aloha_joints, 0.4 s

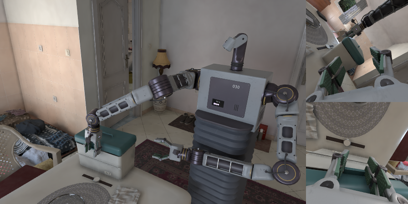R joints 98 -7 124 78 72 51 -75, 584 -580 884, 4 -16 -99, 19 -97 16, 55. L joints 34 20 -87 102 -77 -12 6, 379 -264 934, 32 -95 0, -27 -9 96, 80. Torso joints 394. Camera 1217 332 1612, -74 -56 -36, -61 79 3
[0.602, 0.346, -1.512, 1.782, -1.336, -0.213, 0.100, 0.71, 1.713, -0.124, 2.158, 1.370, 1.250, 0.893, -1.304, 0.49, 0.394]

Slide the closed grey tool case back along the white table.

[0.601, 0.345, -1.511, 1.781, -1.335, -0.213, 0.100, 0.71, 1.642, 0.033, 2.111, 1.153, 1.215, 0.960, -1.225, 0.40, 0.394]
